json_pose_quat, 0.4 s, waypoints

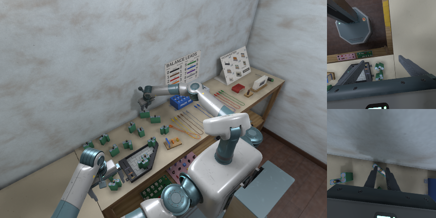R 882 -97 112, 44 0 -90, 1 -100 0, 30. L 343 421 256, 0 0 -100, 0 100 0, 128. Base. Camera -139 413 1093, 61 -43 -66, -60 -80 -5
{"right": {"position": [0.882, -0.097, 0.112], "rotation": [0.000, 0.975, 0.006, 0.224], "gripper": 0.030}, "left": {"position": [0.343, 0.421, 0.256], "rotation": [0.001, 0.000, -1.000, 0.000], "gripper": 0.128}, "base": [0.000, 0.000, 0.000]}

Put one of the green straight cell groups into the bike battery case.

{"right": {"position": [0.883, -0.096, 0.088], "rotation": [0.000, 0.974, 0.005, 0.225]}}
